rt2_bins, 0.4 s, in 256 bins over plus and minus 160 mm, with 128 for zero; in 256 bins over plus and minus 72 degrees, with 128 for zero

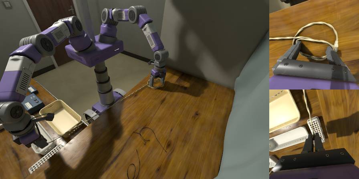R 398 -652 46, 0 3 -100, 99 -17 0, 11. L 570 63 13, 0 0 -100, 42 91 0, 87. Camera 867 -600 579, -45 59 -66, 80 61 0

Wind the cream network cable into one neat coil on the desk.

0 129 132 129 130 128 128 255 128 127 127 128 128 85 16
